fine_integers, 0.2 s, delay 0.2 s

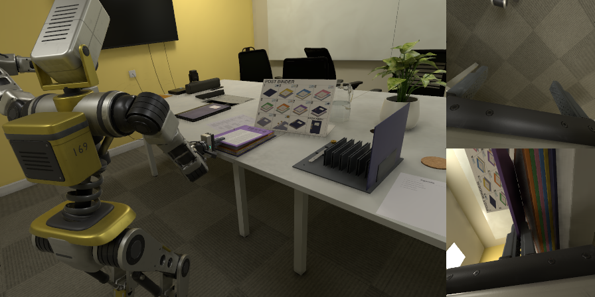R 645 -195 47, 89 -46 -7, -6 3 -100, 4. L 364 301 274, 0 0 -100, 0 100 0, 110. Base. Camera -517 -634 548, 86 32 -40, 31 -95 -10
64490,-19454,4656,-9832,16148,-15073,375,36431,30115,27442,-2,-31412,6,11000,0,0,0

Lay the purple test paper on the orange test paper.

64330,-19420,4662,-9826,16136,-15081,1875,36417,30121,27447,-2,-31414,8,11000,0,0,-1
